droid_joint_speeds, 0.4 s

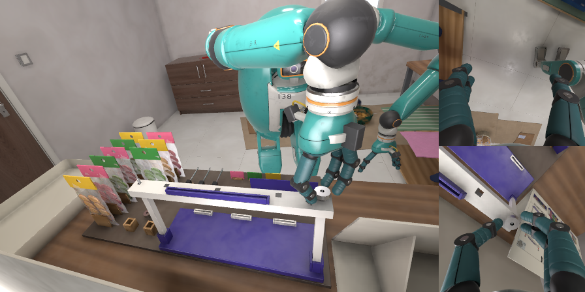R joints 105 24 -70 31 89 -96 -90, 633 -98 1019, 0 -1 -100, -49 87 -1, 30, tips 0 -24 146, 12 23 146, -12 23 147. L joints 26 75 -91 116 -161 42 -7, 117 364 589, 0 0 -100, -1 -100 0, 126, tips 0 75 145, 12 -74 147, -12 -74 147. Torso joints 473. Base. Camera 909 -218 1298, -85 -10 -52, -1 98 -18

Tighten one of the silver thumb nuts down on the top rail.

[0.01, -0.02, 0.00, -0.04, 0.00, 0.00, -0.02, 0.85, 0.000, 0.012, 0.000, 0.000, -0.010, 0.000, 0.000, -0.013, 0.000, 0.00, 0.00, 0.00, 0.00, 0.00, 0.00, 0.00, 0.00, 0.000, 0.000, 0.000, 0.000, 0.000, 0.000, 0.000, 0.000, 0.000, 0.000, 0.000, 0.000, 0.000]
